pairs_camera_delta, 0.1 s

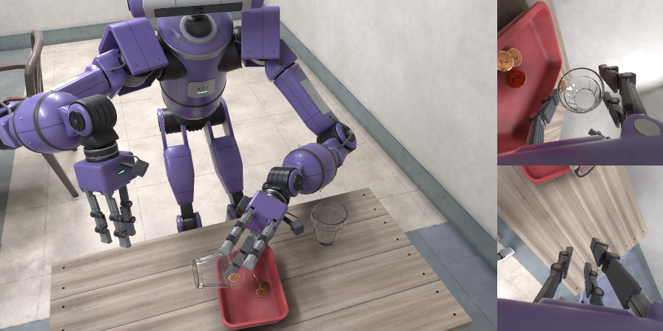R -264 136 912, 12 93 35, -49 36 -80, 30. L -28 202 904, -46 66 -59, 20 -57 -79, 80. Camera 833, -1 -77 -64

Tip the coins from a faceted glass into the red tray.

R: position x=+0 y=+0 z=+0 grip=+1 | L: position x=+3 y=-2 z=-1 rotation rx=-1.4 ry=-3.5 rz=+3.5 grip=-19
